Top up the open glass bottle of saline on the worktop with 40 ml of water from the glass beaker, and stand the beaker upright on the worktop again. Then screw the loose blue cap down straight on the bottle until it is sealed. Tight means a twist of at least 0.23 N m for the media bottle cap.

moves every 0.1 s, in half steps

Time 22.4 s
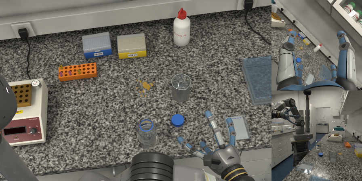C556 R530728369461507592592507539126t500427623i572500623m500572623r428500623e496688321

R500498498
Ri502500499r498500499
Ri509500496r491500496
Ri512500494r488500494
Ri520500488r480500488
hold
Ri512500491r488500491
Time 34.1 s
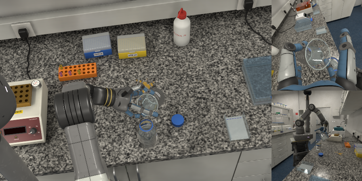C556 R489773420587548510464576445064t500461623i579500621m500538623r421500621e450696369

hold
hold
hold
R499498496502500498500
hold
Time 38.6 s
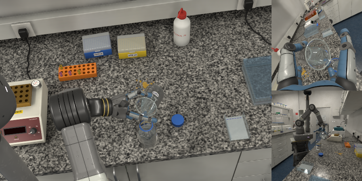C556 R488772418591535524474591467063t500461623i579500621m500538623r421500621e447696369

R501496496504500499500
hold
R499496496504500499500
R499498496504500497500
R499498496
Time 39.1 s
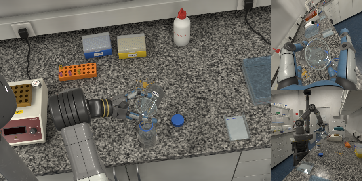C556 R488772418591533525475592469063t500461623i579500621m500538623r421500621e447696369

R499496496504500499500
R499496496504500499500
R499496496504500499500
hold
hold
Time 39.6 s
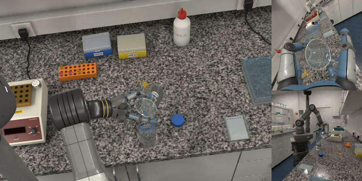C556 R488772418591532526476593471063t500461623i579500621m500538623r421500621e446696369

R501496496502500498500
hold
R499496496502500500500
hold
hold
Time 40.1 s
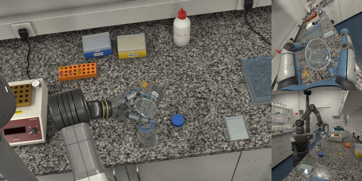C556 R488772418591531526476593472063t500461623i579500621m500538623r421500621e446696369

R502498498
hold
hold
hold
hold
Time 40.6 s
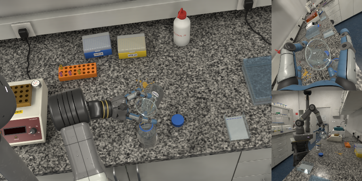C556 R488772418591531526476593472063t500461623i579500621m500538623r421500621e446696369

hold
hold
hold
hold
hold
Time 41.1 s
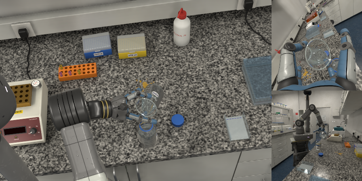C556 R488772418591531526476593472063t500461623i579500621m500538623r421500621e446696369

hold
R500496498500500500500
R500496498494500503500
R502498500488500504500
R505498503481500507500
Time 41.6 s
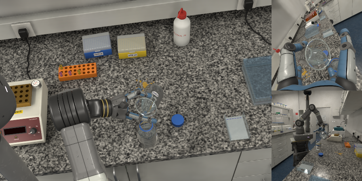C556 R488772418591533525475592469063t500461623i579500621m500538623r421500621e447695368

R503498506475500510500
R503498506473500510500
R503498506473500508500
R505498505477500508500
R502498502485500506500
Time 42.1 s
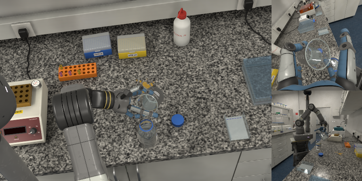C556 R489773420587546515467578447064t500461623i579500621m500538623r421500621e449695368

R500496500492500503500
R500496498
hold
hold
hold
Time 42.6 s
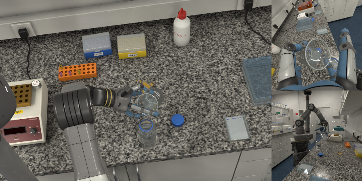C556 R489773420587548513466576444064t500461623i579500621m500538623r421500621e450695368

hold
hold
hold
hold
hold
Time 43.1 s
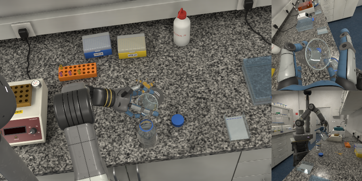C556 R489773421587548513466576444064t500461623i579500621m500538623r421500621e450695368

hold
R501496496504500497500
R501496494508500497500
R499498492510498496500
R498498490513498494500
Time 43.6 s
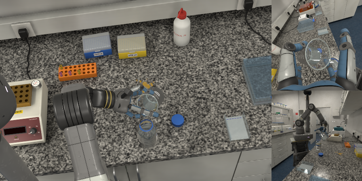C556 R489773420588546516468579447064t500461623i579500621m500538623r421500621e449695368

R498496490515498492500
R498496490515498492500
R498498490515498494500
R499498492515500494500
R499498492515500494500
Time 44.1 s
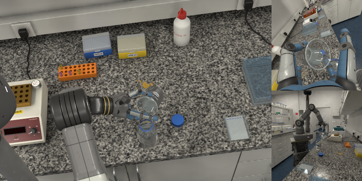C556 R489773418590537522474587458064t500461623i579500621m500538623r421500621e448695368

R498496490513498494500
R500496490511498494500
R501498492509500494500
R501498496506500497500
R499496496504500497500
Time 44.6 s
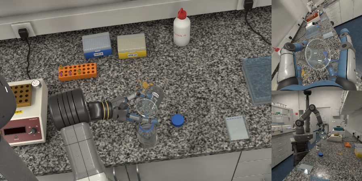C556 R488772417592531526479592466064t500461623i579500621m500538623r421500621e446696369

R499496496504500499500
R499498496504500499500
R501496496504500499500
R501496496504500499500
R499496496504500499500
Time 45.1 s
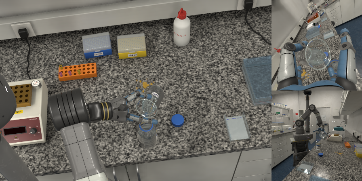C556 R488772417592529527480593469064t500461623i579500621m500538623r421500621e446696369

hold
R499496496504500497500
hold
hold
R501498496502500500500
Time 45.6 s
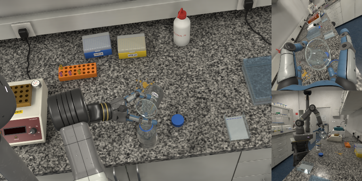C556 R488772417592528528481594471064t500461623i579500621m500538623r421500621e446697369

hold
hold
hold
hold
hold
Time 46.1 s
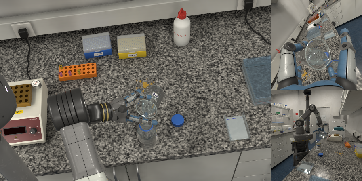C556 R488772417592527528481594472064t500461623i579500621m500538623r421500621e446697369

R500496498
R502496500496500501500
R502496502492500503500
R503498504487500506500
R503498504481500507500
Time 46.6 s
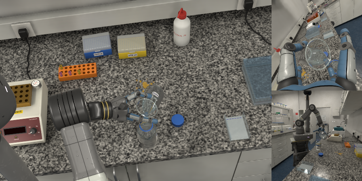C556 R488772417592530527479592467064t500461623i579500621m500538623r421500621e447696369

R503498506477500508500
R503498506477500508500
R505498505477500508500
R503498506479500507500
R503496504483500507500
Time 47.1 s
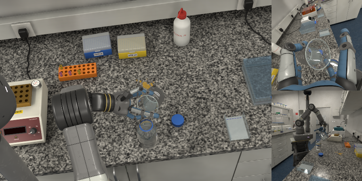C556 R489773420589543518472580447064t500461623i579500621m500538623r421500621e449695368

R502496502488500504500
hold
hold
hold
hold
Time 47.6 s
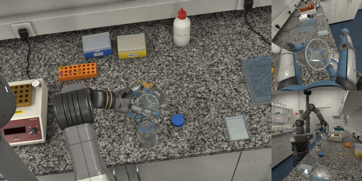C556 R489773420588545515471577443064t500461623i579500621m500538623r421500621e450695368

hold
hold
hold
hold
hold
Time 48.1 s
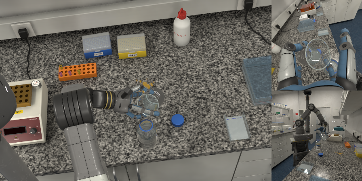C556 R489773420588545516471577443064t500461623i579500621m500538623r421500621e450695368

R502498502494500503500
R505498507489502506500
R507500517481502507500
R510500523473502510500
R512500526468502513500
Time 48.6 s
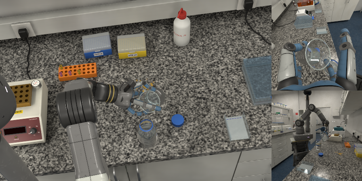C556 R491773424585552507466566433064t500461623i579500621m500538623r421500621e451697371

R513500530466502514500
R513502530465502512500
R515504532467498511500
R524508535471490509500
R532516537472482504500
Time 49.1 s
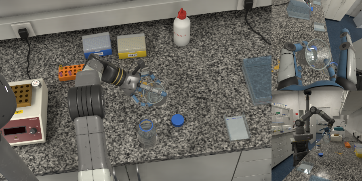C556 R495775433579560491462538416064t500461623i579500621m500538623r421500621e455706379

R539522540476474502500
R544526544480466499500
R546528545480464499500
R546528545480464499500
R548528547482464499500
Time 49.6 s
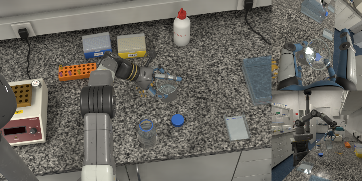C556 R506783446580560500488517402063t500461623i579500621m500538623r421500621e461716386

R546528545482464499500
R544530544482464499500
R541534540484468499500
R529540528488476500500
R517544516494484501500
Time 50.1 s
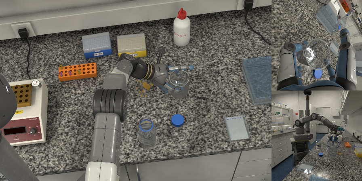C556 R517793458579560513516501401063t500461623i579500621m500538623r421500621e467727390

R509540507498492500500
R502530500
R500518498
R500508498
R499502496500500500500
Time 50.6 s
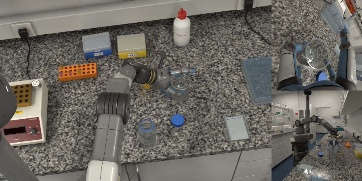C556 R518801459578560515519500402063t500461623i579500621m500538623r421500621e468733391

hold
hold
hold
Rt500527491m500463485r501500500
Rt500523494i498500500m500467489
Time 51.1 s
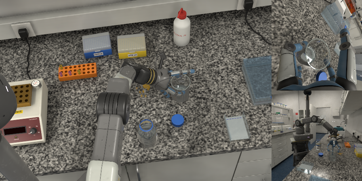C556 R518801459578560515519500402064t500461623i579500621m500538623r421500621e468733391

Rt500505503i497500501m500489502r503500501
Rt500482505i495500502m500514505r504500502
Rt500470501i496500502m500532500r505500502
Rt500472498i496500502
Rt500483496m500524495
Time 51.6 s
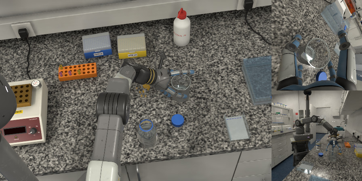C556 R518801459578560515519500402113t500435626i574500623m500562626r426500623e468733391

Rt500492497
Rt500495498
hold
R497494496t500510500i488500500m500488500r512500500
R493486497t500513500
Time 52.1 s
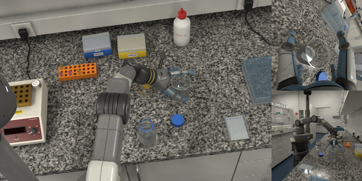C556 R518801459578560515519500402126t500428623i570500624m500570623r430500623e467732391

R485470494t500512500i490500499m500488500r511500500
R476454492t500508500i491500499m500489500r511500500
R472444488501504504500t500506500i490500500m500489500r511500500
R471440482501508508500t500506500i488500500m500489500r511500500
R478450475505516515500t500506500i488500500m500489500r511500500
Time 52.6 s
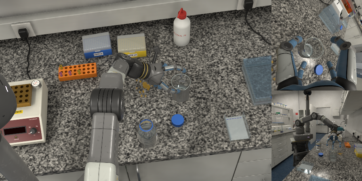C556 R512790457577562514517501401093t500444623i553500623m500551623r448500623e464722388

R491466467508526525500t500507500i490500500m500496500r504500500
R502480459512536535500t500507500i495500500m500495500r505500500
R508490452513542542500t500508500i497500500r504500500
R512496449514546546500t500500499i494500499m500493499r507500499
R514498449516546548500t500510499i479500496m500478496r521500496
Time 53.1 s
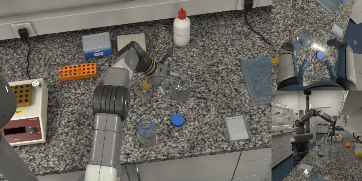C556 R511786446554584499482511402076t500454623i543500623m500543623r456500623e470713383

R514500447516546548500t500502500i497500500m500497500r503500500
R514500447514546546500t500503501i505500501m500505501r496500501
R514502449513544544500t500499500
R512508451513542542500
R509522458510534535500
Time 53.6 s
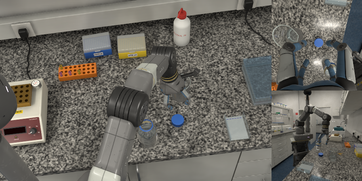C556 R514787434518598497444507418071t500457623i541500623m500541623r459500623e482707376

R507542468508524525500
R503556481505516515500
R501560492
R501552496500502502500
R501536496
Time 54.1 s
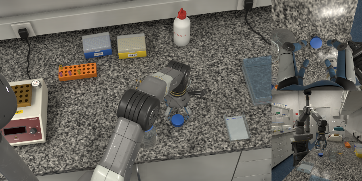C556 R515800429500600500430500429072t500457623i543500623m500543624r457500623e487711376

R499520496
hold
hold
hold
hold
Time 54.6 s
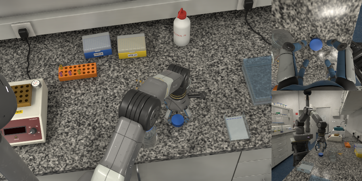C556 R515804429500600500430500429072t500457623i543500623m500543624r457500623e488713377

R502508498
R502522498
R500536498
R500544500
R500542500
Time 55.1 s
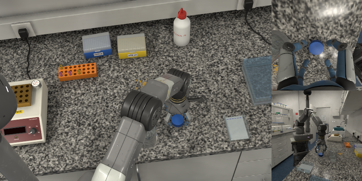C556 R515812430500600500430500429072t500457623i543500623m500543624r457500623e489717379

R500532498
R499522496
R499512496
hold
hold
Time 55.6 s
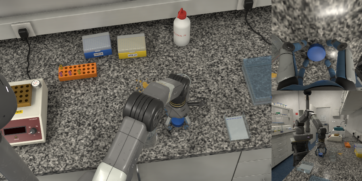C556 R515818430500600500430500429072t500457623i543500623m500543624r457500623e490721380

R502498498
hold
Rt500505501i495500500m500495500r505500500
hold
Rt500505500i495500500m500495500r505500500
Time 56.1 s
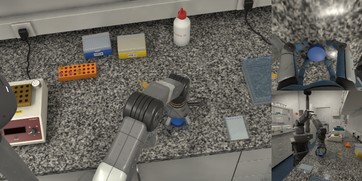C556 R515818430500600500430500429069t500459623i541500623m500541624r459500624e490721380

Rt500506500i495500500m500495500r505500500
Rt500506500i494500500m500494500r506500500
Rt500505500m500494500r506500500
Rt500506500i494500500m500494500r506500500
Rt500506500i494500500m500494500r506500500
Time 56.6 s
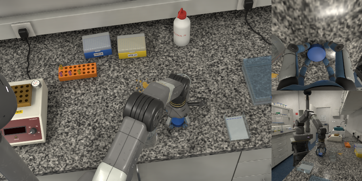C556 R515818430500600500430500429051t500468623i533500624m500533624r467500624e490721380

Rt500506500i494500500m500494500r506500500
Rt500506500i494500500m500494500r506500500
Rt500501499i494500499m500499499r506500499
Rt500507497i490500496m500489496r510500496
Rt500519491i475500488m500473487r525500488
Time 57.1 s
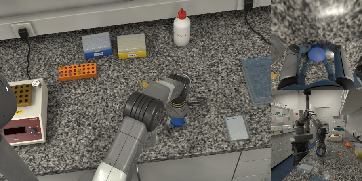C556 R515818430500600500430500429044t500472623i528500624m500530624r472500624e490721380

Rt500528485i463500477m500461477r537500477
R500496498t500529484i461500475m500460475r539500475
R500488498
R500476498
R499458496
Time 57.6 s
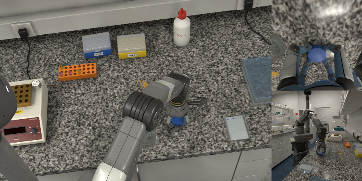C556 R515817430500600500430500429041t500474622i527500622m500528623r474500623e489719380

R501436496500498502500
R502416498
R502402498
R499396496500500500500
R497394494500498500500
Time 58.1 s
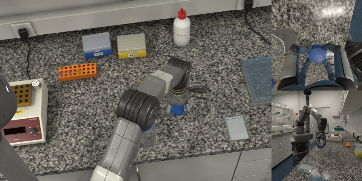C556 R515796430500600500431500428041t500474622i527500622m500528623r474500623e487708374

R486410488500496500500
R470430478500494500500
R452456465500492500500
R438476455500488500500
R429488451498486500500
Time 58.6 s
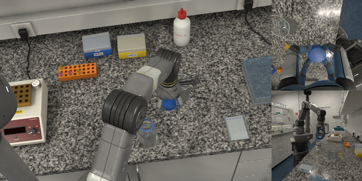C556 R505778423500600501436501423041t500474622i527500622m500528623r474500623e479695365

R427494449498486500500
R431496450500486502500
R440494455500486502500
R456496465500490500500
R470496476498494500500
